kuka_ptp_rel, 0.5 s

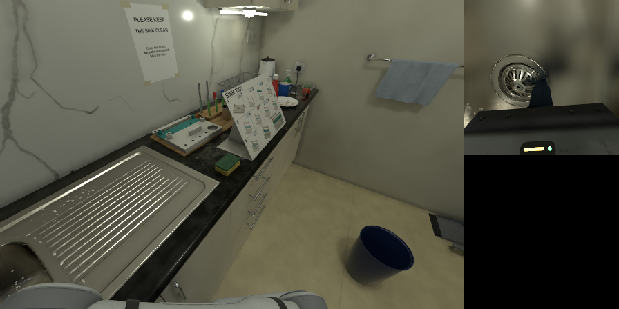R joints -91 55 67 -4 53 -52, 60 698 697, 5 7 -100, -57 -82 -9, 0. Torso joints 320. Base. Camera 10 143 1365, 79 -6 -60, -8 -100 0

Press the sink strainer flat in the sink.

PTP_REL {A1 0.25, A2 -1.01, A3 0.49, A4 0.25, A5 -0.07, A6 1.13}
GRIP(40.0)
